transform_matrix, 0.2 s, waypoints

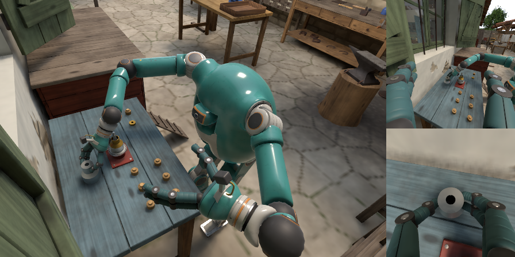R 644 -75 78, 60 17 -78, 26 -96 -1, 39, tips 0 -28 145, 12 28 147, -12 28 146. L 471 359 452, 35 -93 -7, -93 -36 2, 126, tips 0 75 145, 12 -74 147, -12 -74 147. Base. Camera 612 625 852, -41 -61 -68, -86 51 6
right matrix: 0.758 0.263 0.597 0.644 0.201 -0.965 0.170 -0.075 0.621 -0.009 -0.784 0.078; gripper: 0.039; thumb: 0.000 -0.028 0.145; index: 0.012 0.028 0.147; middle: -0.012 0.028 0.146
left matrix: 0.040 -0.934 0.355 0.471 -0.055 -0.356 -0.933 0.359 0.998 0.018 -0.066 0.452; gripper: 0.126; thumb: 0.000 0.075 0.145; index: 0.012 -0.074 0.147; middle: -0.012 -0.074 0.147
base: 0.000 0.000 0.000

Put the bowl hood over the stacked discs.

right matrix: 0.757 0.263 0.598 0.644 0.200 -0.965 0.170 -0.075 0.621 -0.009 -0.783 0.084; gripper: 0.024; thumb: 0.000 -0.020 0.143; index: 0.012 0.020 0.145; middle: -0.012 0.022 0.145
left matrix: 0.040 -0.934 0.355 0.471 -0.055 -0.356 -0.933 0.359 0.998 0.017 -0.066 0.452
